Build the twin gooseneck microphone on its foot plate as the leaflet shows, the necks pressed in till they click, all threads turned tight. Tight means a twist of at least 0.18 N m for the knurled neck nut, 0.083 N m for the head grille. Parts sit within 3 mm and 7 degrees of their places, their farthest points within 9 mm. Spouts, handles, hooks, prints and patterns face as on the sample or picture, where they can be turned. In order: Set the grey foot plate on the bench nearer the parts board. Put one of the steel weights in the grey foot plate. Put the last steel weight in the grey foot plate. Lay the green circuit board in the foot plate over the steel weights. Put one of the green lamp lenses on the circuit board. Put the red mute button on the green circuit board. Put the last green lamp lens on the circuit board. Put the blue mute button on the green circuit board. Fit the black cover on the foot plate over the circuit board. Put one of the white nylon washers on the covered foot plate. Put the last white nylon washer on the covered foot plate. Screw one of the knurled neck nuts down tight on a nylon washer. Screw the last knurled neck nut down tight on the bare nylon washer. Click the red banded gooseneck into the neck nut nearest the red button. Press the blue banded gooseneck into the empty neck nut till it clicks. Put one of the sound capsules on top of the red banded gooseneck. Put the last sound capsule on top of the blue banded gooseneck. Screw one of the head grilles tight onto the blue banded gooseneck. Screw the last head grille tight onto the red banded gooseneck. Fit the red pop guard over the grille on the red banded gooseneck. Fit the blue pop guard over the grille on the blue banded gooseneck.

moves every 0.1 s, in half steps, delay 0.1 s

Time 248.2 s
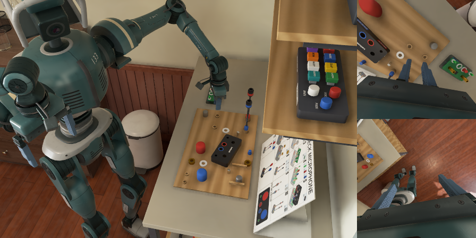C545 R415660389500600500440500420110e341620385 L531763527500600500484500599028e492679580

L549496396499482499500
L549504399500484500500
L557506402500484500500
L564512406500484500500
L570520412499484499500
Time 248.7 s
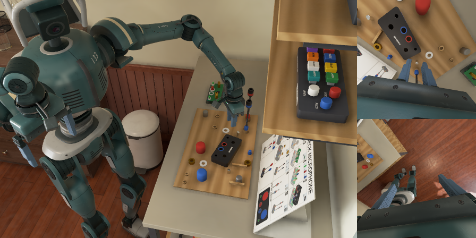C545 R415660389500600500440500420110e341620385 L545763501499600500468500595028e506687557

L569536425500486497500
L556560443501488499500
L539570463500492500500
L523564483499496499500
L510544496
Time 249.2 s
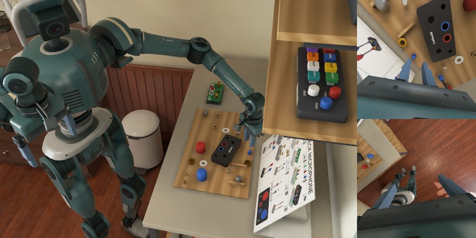C545 R415660389500600500440500420110e341620385 L559776484498600500458499591028e509697533

L503522500
hold
hold
hold
L497510500
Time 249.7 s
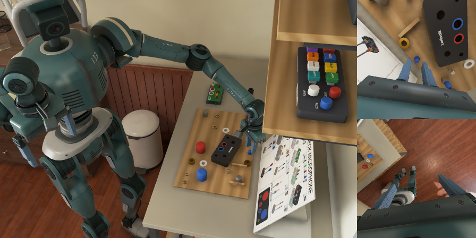C545 R415660389500600500440500420110e341620385 L560780484499600500458500591028e509698532

L494520500
L494526500
L499526501
L500518500
hold
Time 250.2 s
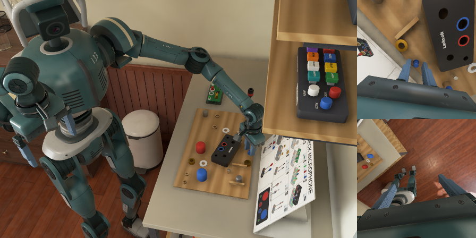C545 R415660389500600500440500420110e341620385 L559786484499600500458500591028e508701530

hold
L500498500501500499481
hold
hold
hold
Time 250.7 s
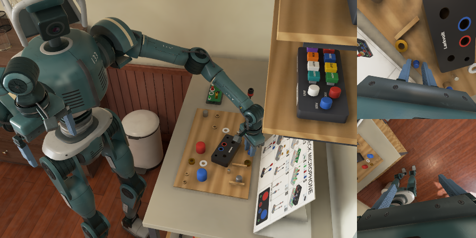C545 R415660389500600500440500420110e341620385 L559786484500600500458500591028e508701530

hold
hold
hold
hold
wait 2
L500482500
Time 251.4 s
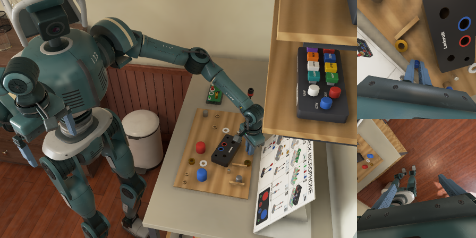C545 R415660389500600500440500420110e341620385 L559786484500600500458500591012e508701530

L499460501
L494430509500498500500
L487414516499496501500
L475418531499496501500
L461436546500494500500e495458579
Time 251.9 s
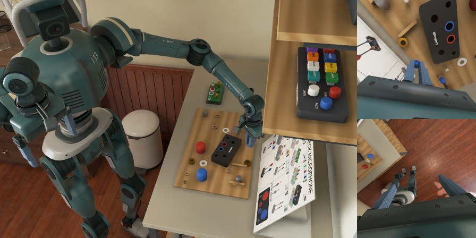C545 R415660389500600500440500420110e341620385 L557770486500600500456501590012e509692542

L447468565501490501500e484466588
L440494581500490503500
L440510592499490501500
L444512597500488500500
L450512599501488501500
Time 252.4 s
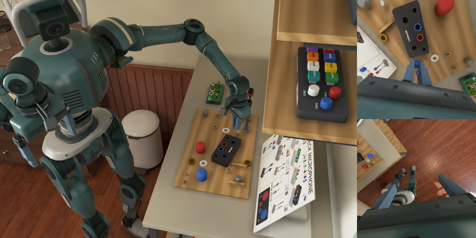C545 R415660389500600500440500420110e341620385 L543766506501600500449501586012e501685567

L455512602500488503500
L460514604499488501500
L463514604500490500500
L465512606501490501500
L468512606501488501500
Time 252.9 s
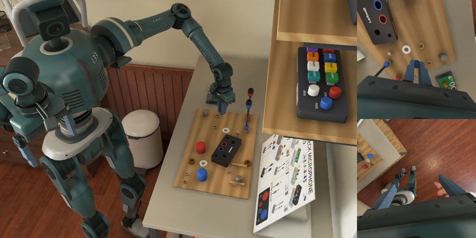C545 R415660389500600500440500420110e341620385 L532769533500600500440500580012e488676584

L474512609500488500500
L477512609500490500500
L484512610500490500500
L492512610501488499500e468480521
L499516606501488499500e477490514
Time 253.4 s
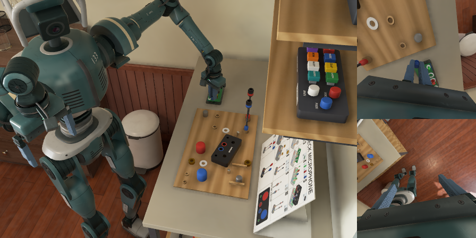C545 R415660389500600500440500420110e341620385 L526772562500600500432500574012e477668593

L502522598500490500500e487496507
L503530571500494500500
L502532541501496501500
L502520516
hold
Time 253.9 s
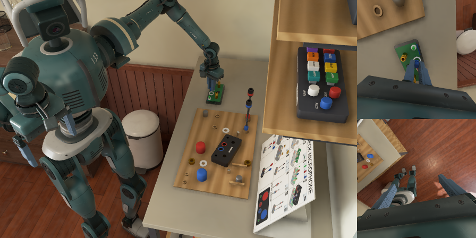C545 R415660389500600500440500420110e341620385 L527779581499600500427500569012e477669593

L500500500501500499500
hold
hold
hold
L501504499
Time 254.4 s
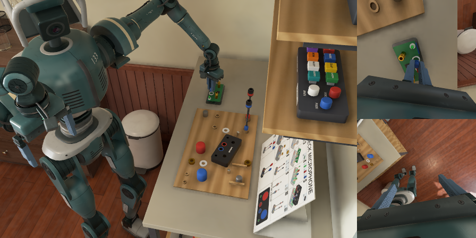C545 R415660389500600500440500420110e341620385 L527779581500600500427500569012e477669593

L503508500
L503512500
L500512500
L499510499
L500510500
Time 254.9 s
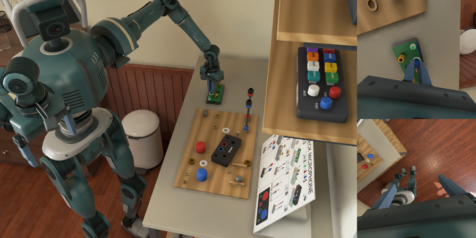C545 R415660389500600500440500420110e341620385 L527782581500600500427500569012e479670592

L500510500
L500510500
hold
hold
hold
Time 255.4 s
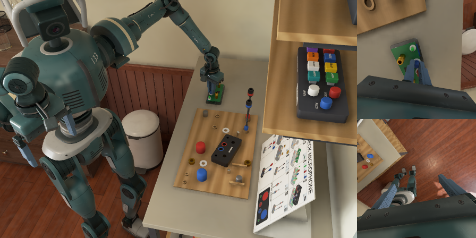C545 R415660389500600500440500420110e341620385 L527784581500600500427500569012e480671591

L500500500
L500500500500500500510
hold
hold
hold
L500496500
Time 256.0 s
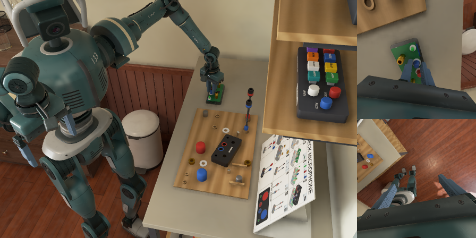C545 R415660389500600500440500420110e341620385 L527784581500600500427500569022e480671591

L500480500
L501462496500500500540
L503454477500498500540
L504456450499496499540
L506472419499494501540
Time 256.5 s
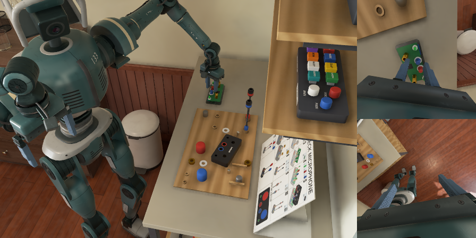C545 R415660389500600500440500420110e341620385 L527775576500600500426500568045e476668593

L509488397499494501540
L512500385500494500536
L512502383500492500500
L512502383500492500500
L510500384499492501500
